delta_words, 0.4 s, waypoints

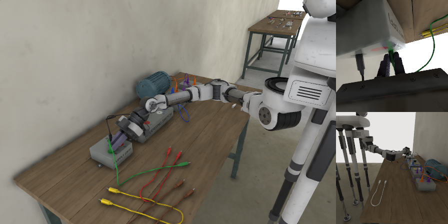R -217 570 681, -62 51 -60, 69 0 -72, 12. Base. Camera 646, 0 52 86, 100 0 0

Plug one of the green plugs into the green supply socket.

R right 1 up 2 away 1 tipaway 0 open 12 B500500501
